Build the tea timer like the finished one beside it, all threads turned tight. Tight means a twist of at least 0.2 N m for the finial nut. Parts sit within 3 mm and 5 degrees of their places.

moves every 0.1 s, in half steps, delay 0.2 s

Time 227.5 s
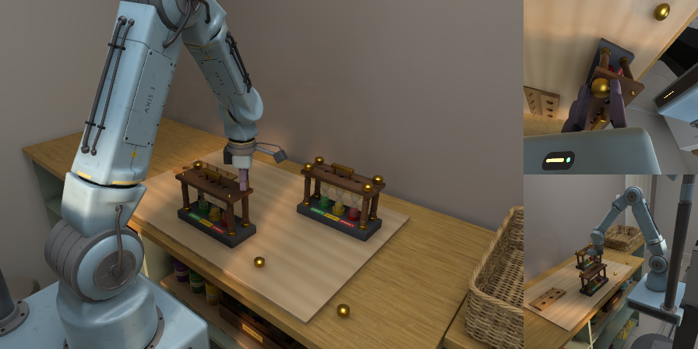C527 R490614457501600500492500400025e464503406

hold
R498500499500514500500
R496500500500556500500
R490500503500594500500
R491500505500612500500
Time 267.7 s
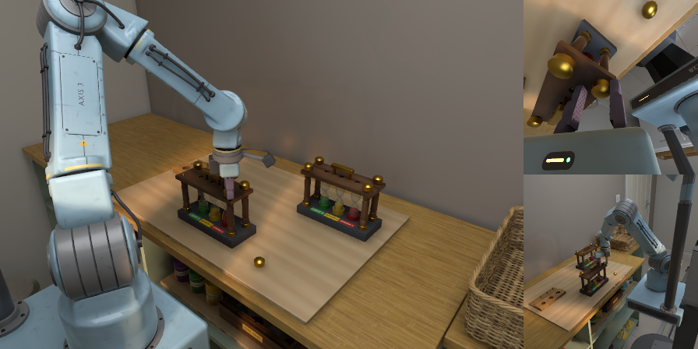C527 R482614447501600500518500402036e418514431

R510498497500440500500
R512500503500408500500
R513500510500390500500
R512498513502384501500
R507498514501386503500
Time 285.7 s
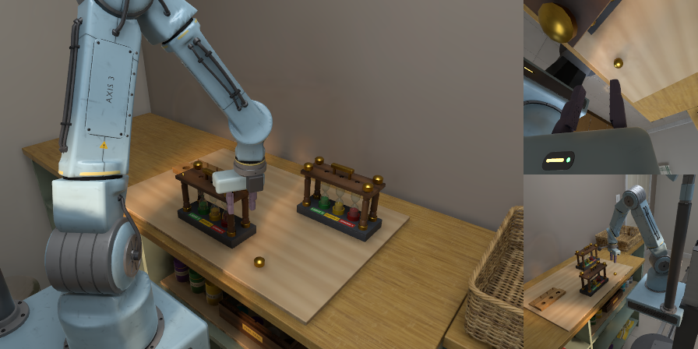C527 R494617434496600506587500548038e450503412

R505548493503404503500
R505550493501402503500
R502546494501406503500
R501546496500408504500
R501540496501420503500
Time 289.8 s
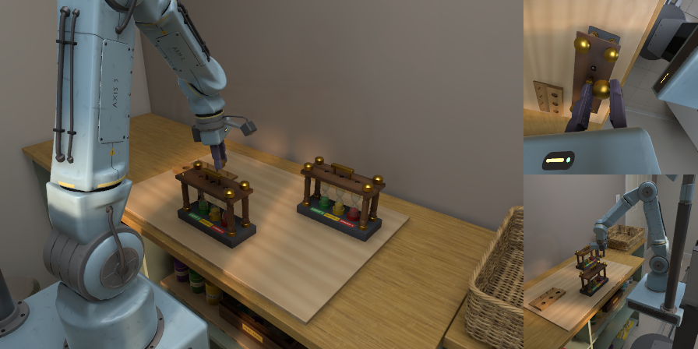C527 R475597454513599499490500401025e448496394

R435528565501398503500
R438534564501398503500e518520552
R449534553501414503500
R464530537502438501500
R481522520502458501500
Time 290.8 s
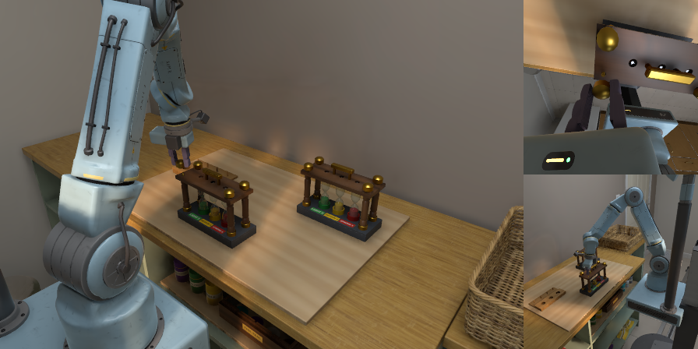C527 R451608479504599512594500467025e454503411

R500502500
R503510503
R504520506497500501500
R503522508
R502518505
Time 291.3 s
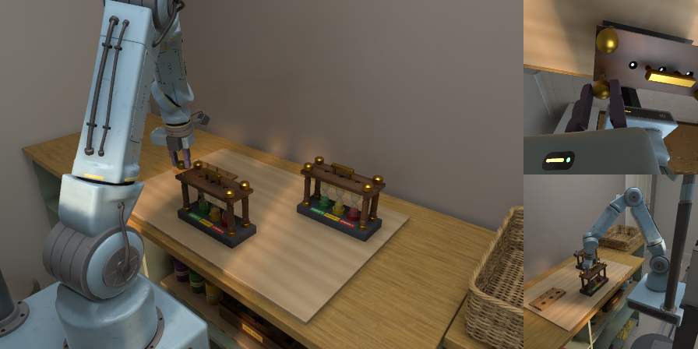C527 R452610479504599512594500467025e455504413

R499514502
R500512500500508500500
R500508496500542500500
R499504491500580500500
R496504490500600500500
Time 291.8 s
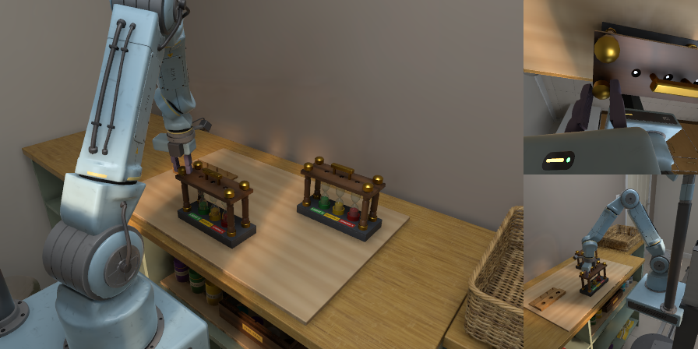C527 R452613480504599511592500461025e456506416

R495504491498606499500
R492504493498608499500
R491504494501612498500
R491504496501612498500
R489504500498610499500e467508519
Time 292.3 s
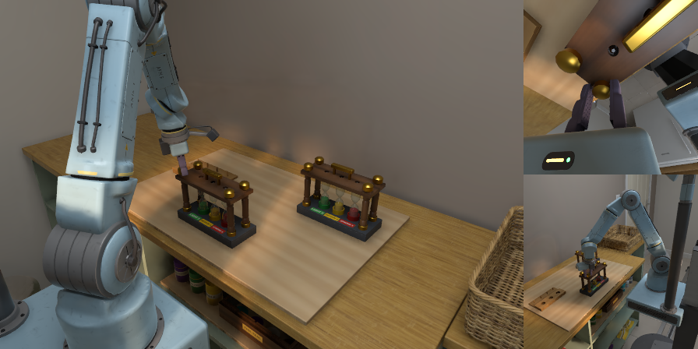C527 R450613477511599502511500401025e444505418

R490504503498614499500e468510522
R490504504501612498500
R493504508500614500500
R494502510500612500500
R496502511498614499500
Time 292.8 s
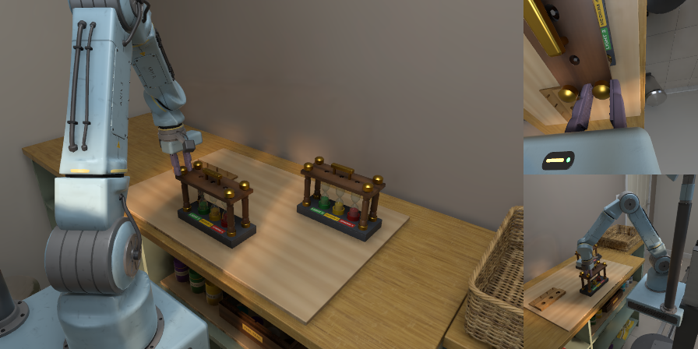C527 R447613477508599492426500432025e438506422

R497502512498610499500
R501502513498612499500
R503502514501612498500
R506502513501614498500e477506510
R508502512498612499500
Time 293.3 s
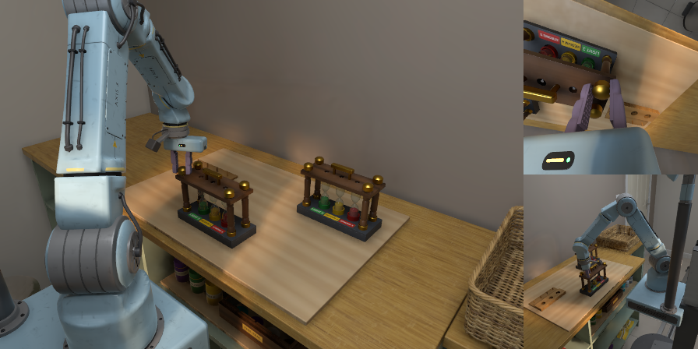C527 R446614481495599489409500541025e433509426

R511502511498612499500
R512502507498612499500
R515502506499612497500
R516502504499610497500
R515502500498610499500
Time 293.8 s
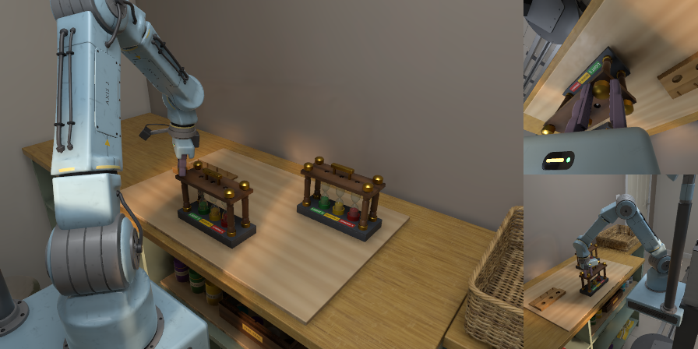C527 R447614483488599498481500598025e429510427

R516502498498612499500e460506499
R515502495498614499500e451510500
R514502493498612499500
R511502489498612499500
R509502488498610499500
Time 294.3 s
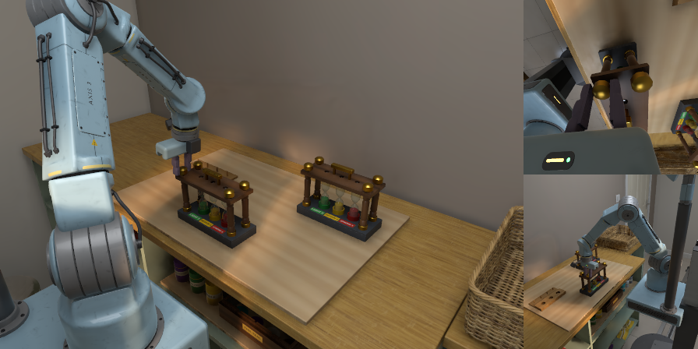C527 R451614483493599510582500557025e416511427

R507504488498612499500
R505504487498612499500
R501504487499612497500
R499504487499612497500
R497502490501612498500
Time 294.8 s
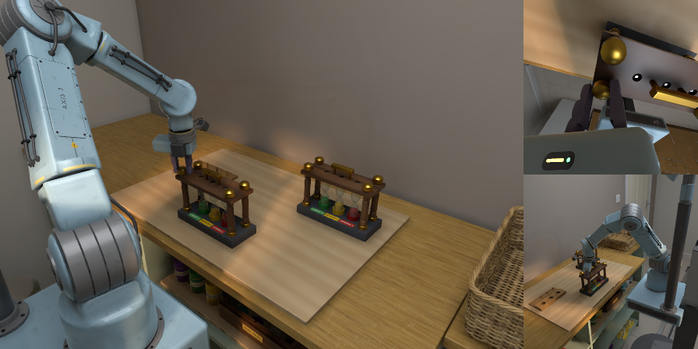C527 R452614479504599510590500457025e397519428

R495502491501610498500
R496502494501578498500
R499502497500534500500
hold
R502502501
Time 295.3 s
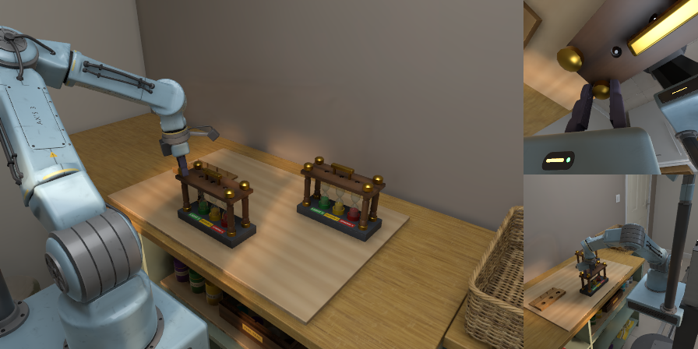C527 R451614477511599505536501407025e382533432

R502502501498502499511
hold
R502502501501500498500
hold
hold
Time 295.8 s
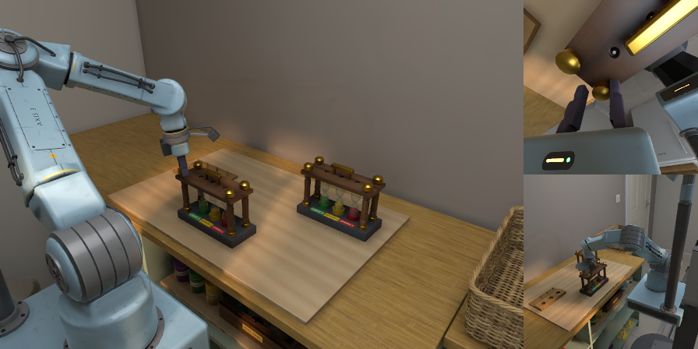C527 R451614477511599504535500406036e382533432

R501500496499486502500e497504503
R501496492499466502500e499496497
R506496496500436500500
R509498504499406502500
R511500511499390502500
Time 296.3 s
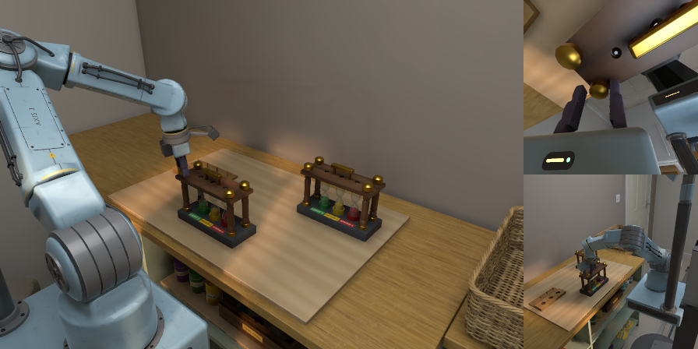C527 R451613476510599507559500419036e384531431

R509500516499386502500
R504498517499386502500
R502498516497388501500
R498498516498386499500
R494500515500388500500
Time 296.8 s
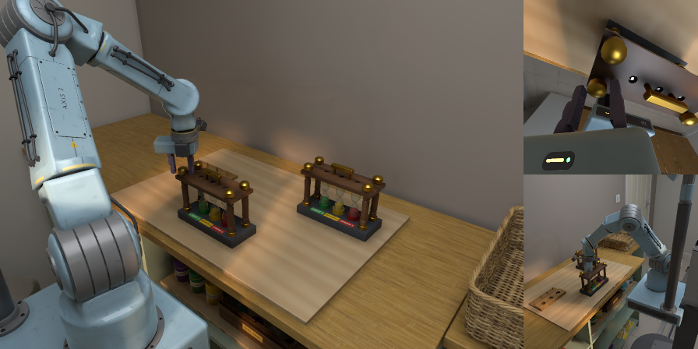C527 R453613480500600510600500502036e402517429

R490500513498386499500
R488500513498386499500
R486500509498388499500
R484500507500386500500
R482500501501386498500
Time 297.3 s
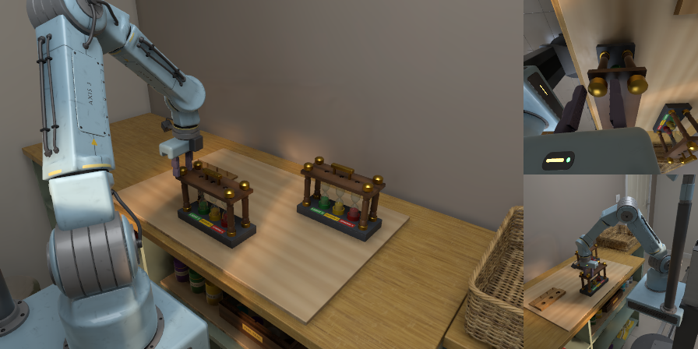C527 R451613484493600504545500589036e418512428

R484500498501388498500
R485500494501388498500e517494494
R486500492501384498500e514494491
R487500488501388498500
R491500486503386499500
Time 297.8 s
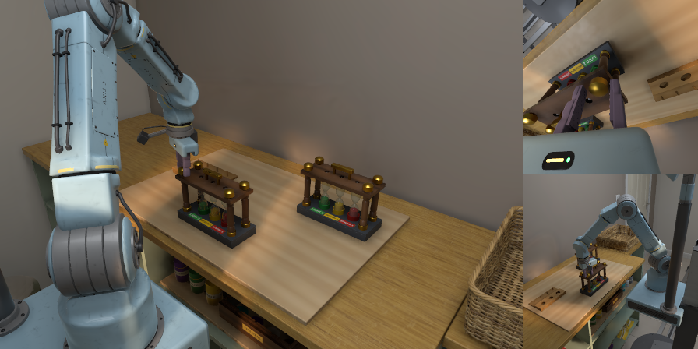C527 R446613483496600497434500575036e427509426

R494500483502388501500
R496498483502386501500
R500500483504386501500
R505500483504386501500
R509500484502386501500
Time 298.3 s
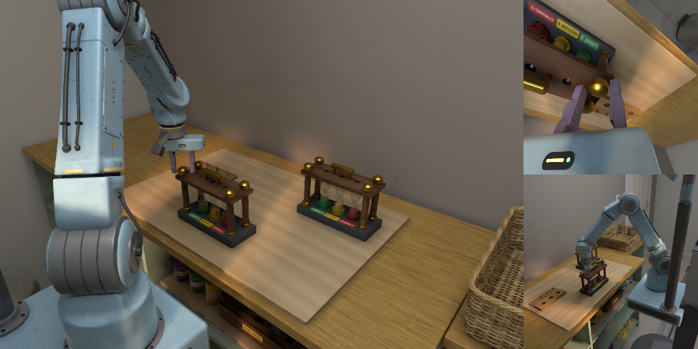C527 R445613479501600497403500476036e435506422

R512500487502388501500
R514500493501392503500
R516500493500392504500e530496490
R515500495500392504500
R513500499501394503500
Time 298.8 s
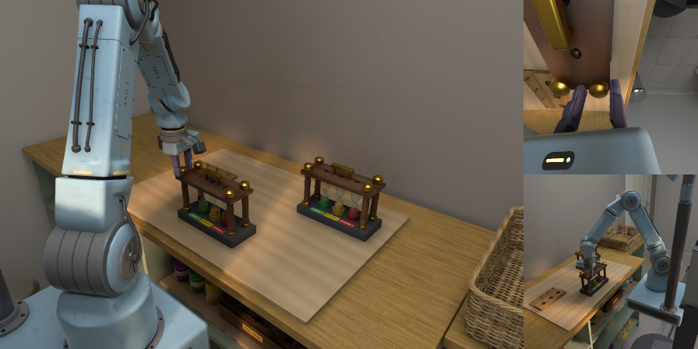C527 R448613476501600499463500407036e442505418

R514500503501404503500
R509500510499420502500
R504500510500446500500
R500500506500474500500
R500500500500494500464
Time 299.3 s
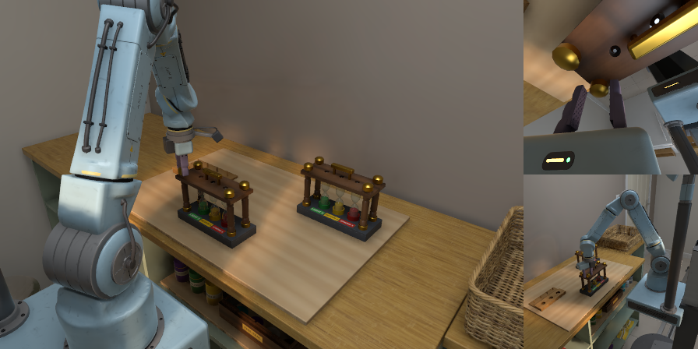C527 R451613477500600500551500414036e451506418

hold
hold
hold
hold
hold
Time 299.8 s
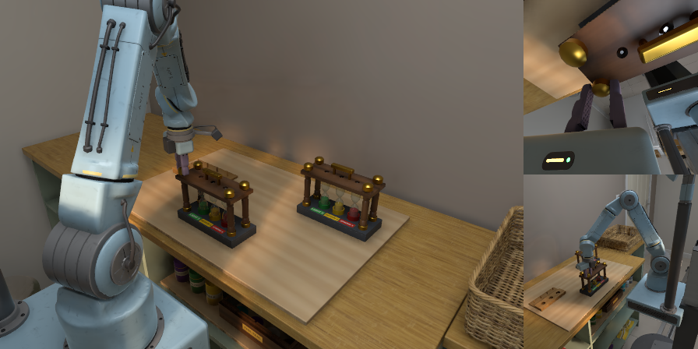C527 R451613477500600500554500416025e452506418

R499502497499518502500
R495502496500560500500
R491502496500594500500
R490502498498608499500
R489502500498610499500
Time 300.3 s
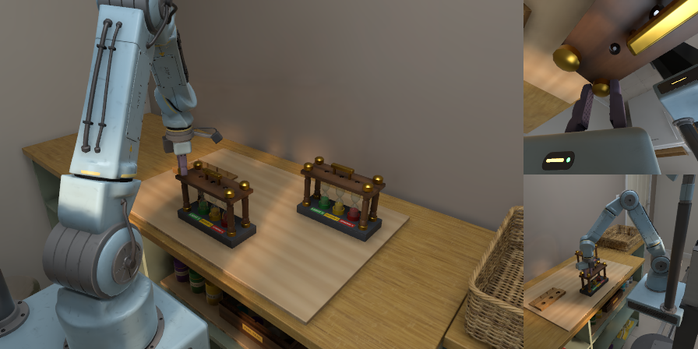C527 R449613477499600500517501401025e449505418

R490502503498612499500
R491502505498612499500e460500508
R493502508499614497500
R494502510499614497500
R497502512500616500500
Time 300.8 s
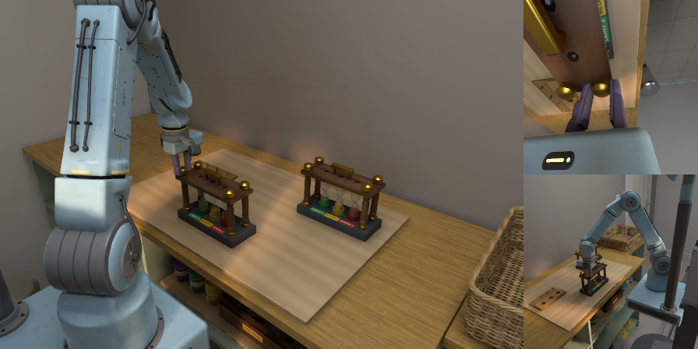C527 R447613478500600500430500428025e441505419

R499502513500614500500
R504502512499614497500
R506502513499616497500
R509502510500614500500e462510515
R512502509500614500500
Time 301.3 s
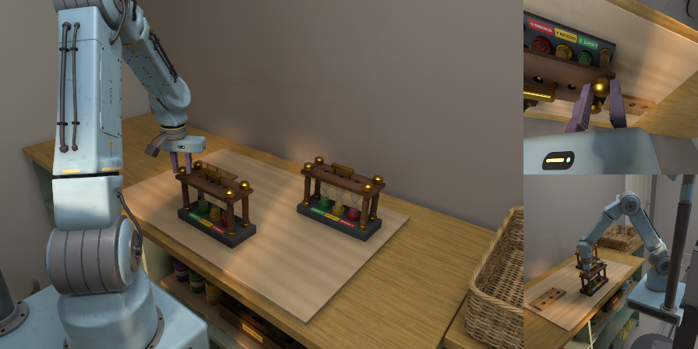C527 R446613481500600500408500539025e430507423

R512502507499616497500
R515502506499616497500
R514502501498616499500
R515502500498616499500
R514502497498612499500
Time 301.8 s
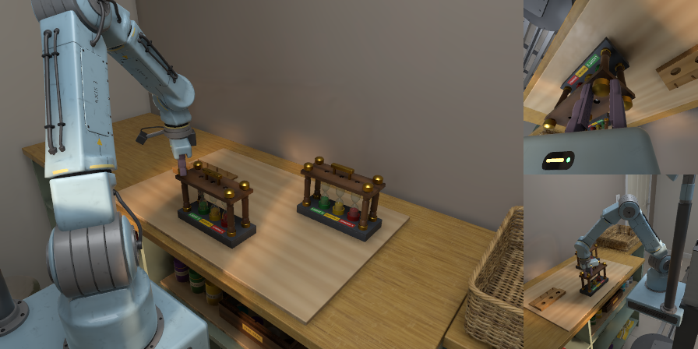C527 R448613483500600500481500598025e422509426

R516502493498616499500
R513502490498616499500e451526515
R511502489498614499500
R509504488498612499500
R507504488499616497500
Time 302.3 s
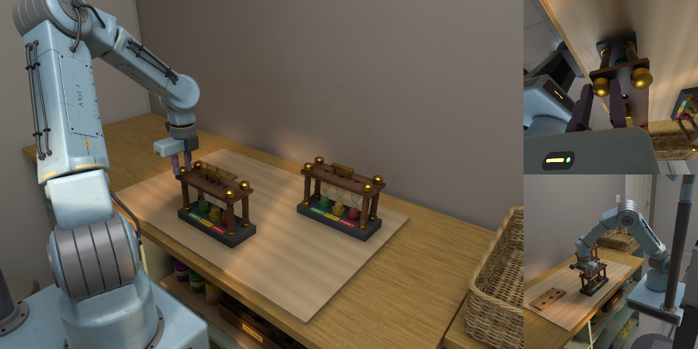C527 R451613482500600500583500555025e409516430

R503504486499614497500
R501504487499614497500
R498504488498614499500
R496504490498614499500
R495504491499616497500
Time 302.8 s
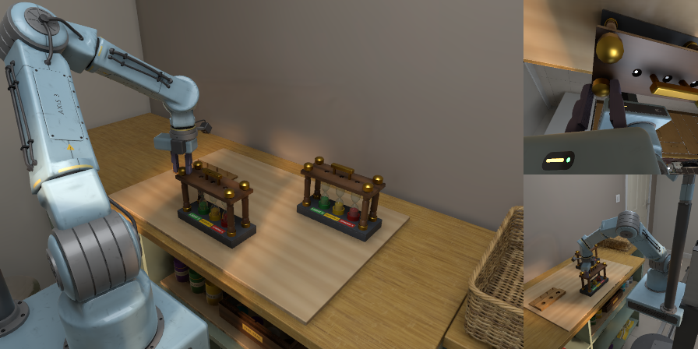C527 R452613479499600500592500462025e397523433

R494504493499602497500
R497504497499564497500
hold
hold
R502504501500500500511
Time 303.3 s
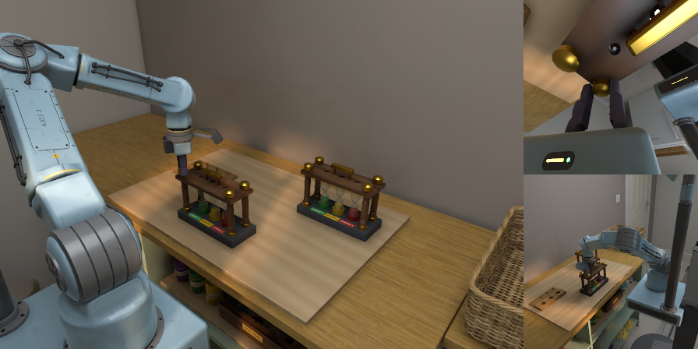C527 R450613477499600500535500406025e384536437

hold
R502502501
hold
hold
R503500499500488500500
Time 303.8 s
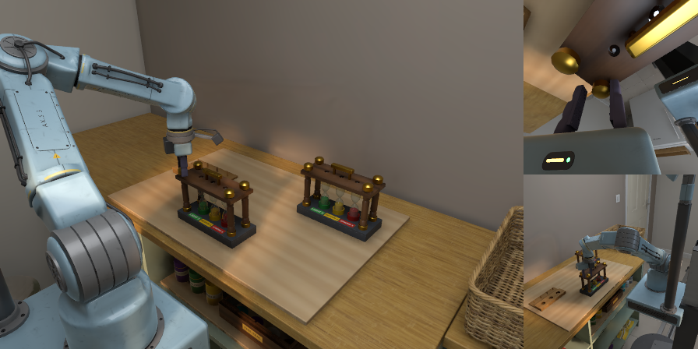C527 R450614477499600500535500406036e384536437

R507500494500470500500
R510500496500440500500
R511500504500408500500
R510500513500392500500
R507498514500390500500
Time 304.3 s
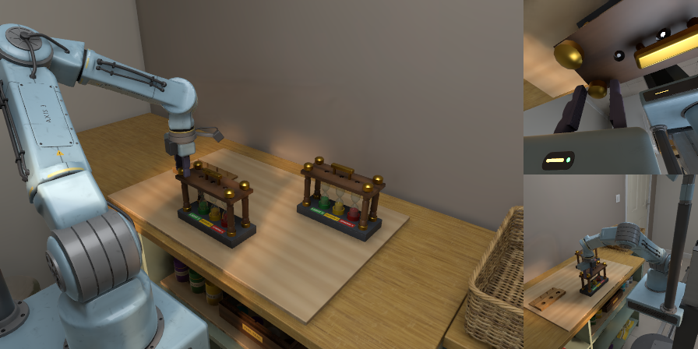C527 R452614477500600500565500424036e388532436

R504498517502384501500
R501500518502384501500
R498500516500388500500
R494500515500386500500
R492500514499388502500
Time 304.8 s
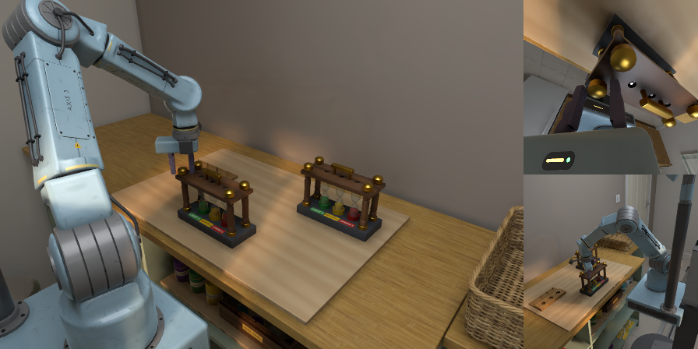C527 R453614481500600500595500532036e406518431

R489500511499390502500
R486498509502386501500
R483498506502386501500
R484500502500386500500
R484500498500388500500e528488490
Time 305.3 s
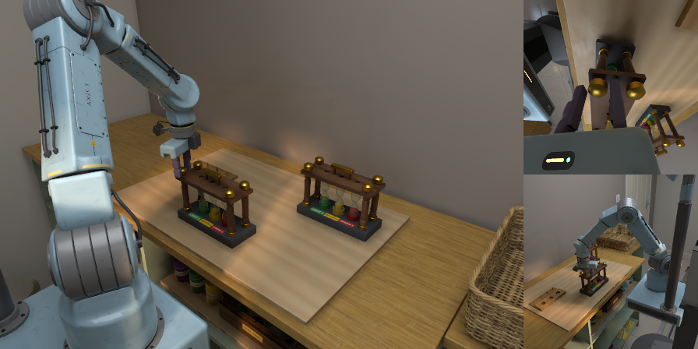C527 R450614484500600500516500599036e419512428

R483500493500388500500
R484500491500386500500
R489500489499388502500
R493500486499388502500
R493500484500388500500
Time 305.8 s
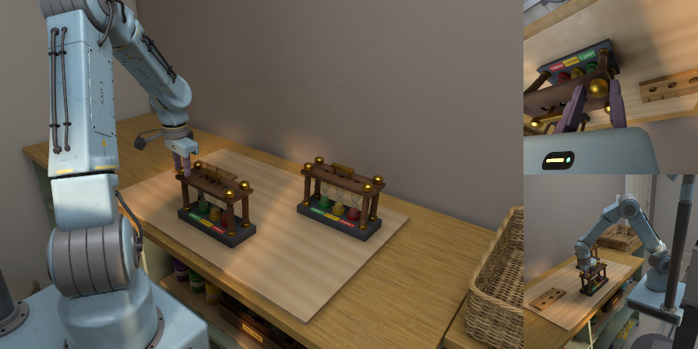C527 R446614483500600500420500560036e428508424

R496500483502388501500
R500500483502388501500
R507498483500388500500
R509500484500386500500
R510500487500390500500e527496491
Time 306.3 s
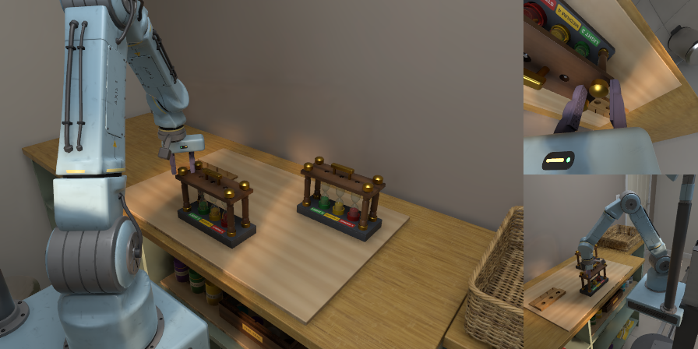C527 R445614479500600501405500468036e435506421

R513500490500392500500e526498493
R514500493499392502500e531500493
R517500496499392502500
R515500500500394500500
R514500503502400501500
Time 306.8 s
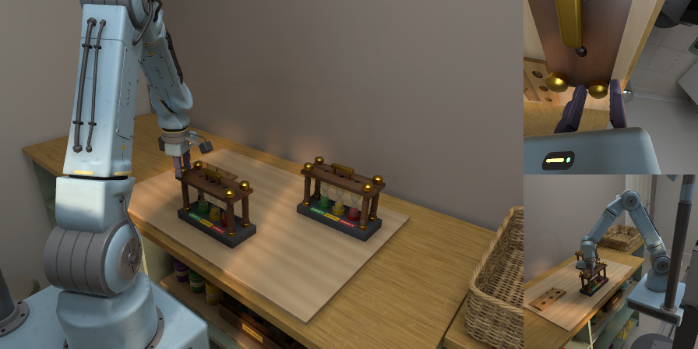C527 R448614476500600500480500402036e444505418

R510500508501418503500
R504500510500442500500
R500502506500472500500
R499500502500494500464
hold
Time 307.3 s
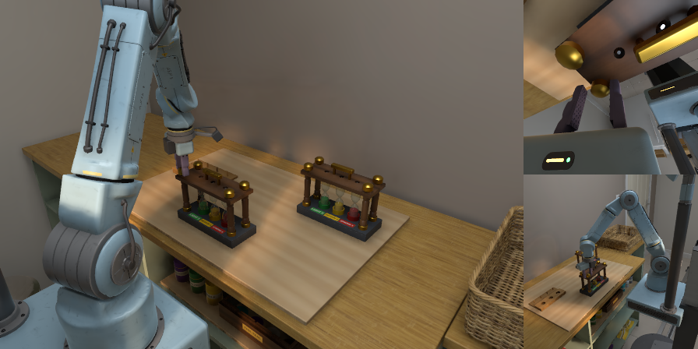C527 R451614477500600500552500415036e452506418

hold
hold
hold
hold
R499500497500518500500
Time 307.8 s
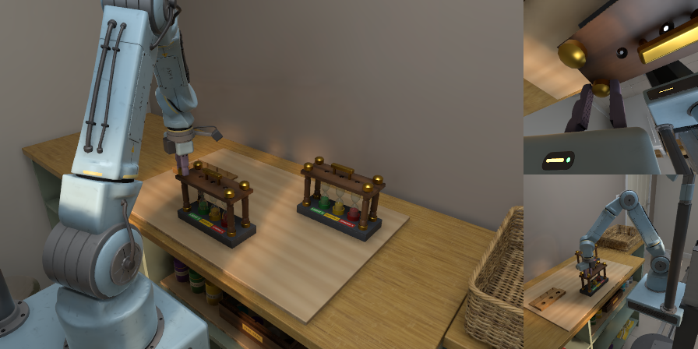C527 R451614477500600500553500415025e452506418

R495502496500560500500
R491502496500594500500
R488502497500606500500
R489502500498608499500
R490502503498608499500
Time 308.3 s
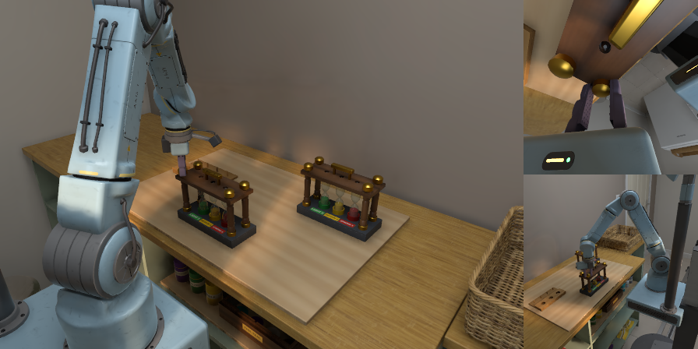C527 R449614477500600501494501400025e447505418

R489502506498614499500e460500510
R493502508500616500500e459502512
R494502510500614500500
R497502512498616499500
R499502513498614499500
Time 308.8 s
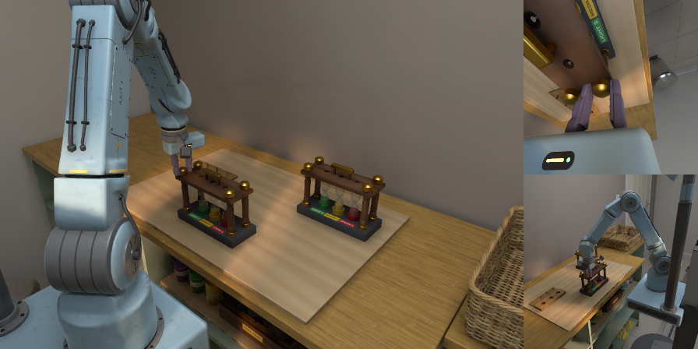C527 R446614478499600501410500456025e437505420

R502502512499614497500
R506502513499612497500
R508502512500614500500
R511502511500614500500
R512502507498614499500e460514514
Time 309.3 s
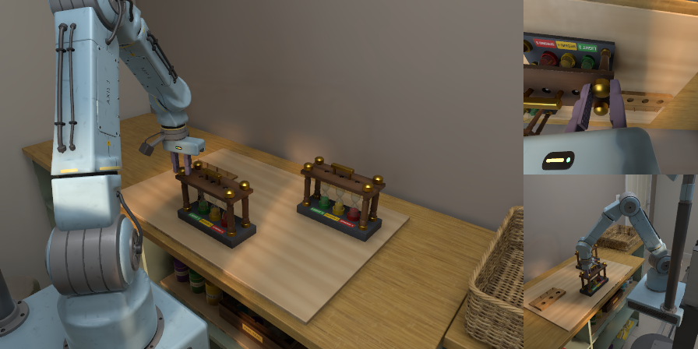C527 R446614482500600500419500559025e428508424

R513502505499614497500e457516515
R514502501499614497500e460516514
R515502500498614499500e462516515
R515502495498612499500e460518514
R514502493498614499500
